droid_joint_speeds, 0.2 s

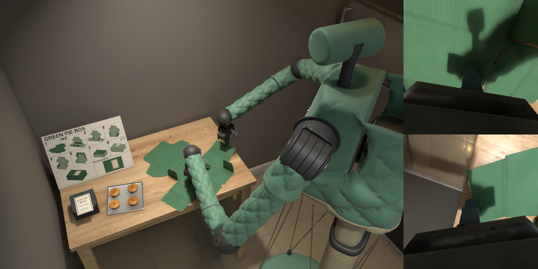R joints 53 50 -89 102 54 -77 63, 647 -300 42, -1 -16 -99, 6 98 -16, 0. L joints 20 15 -42 93 26 -96 38, 666 25 15, -1 -5 -100, 6 100 -5, 0. Torso joints 930. Base. Camera -87 1062 1466, 42 -62 -66, -85 -53 -3

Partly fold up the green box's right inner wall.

[-0.10, 0.17, 0.24, 0.11, 0.40, 0.50, -0.26, 1.00, 0.00, 0.00, 0.00, 0.00, 0.00, 0.00, 0.00, 0.99, -0.001, 0.000, 0.000, 0.00]
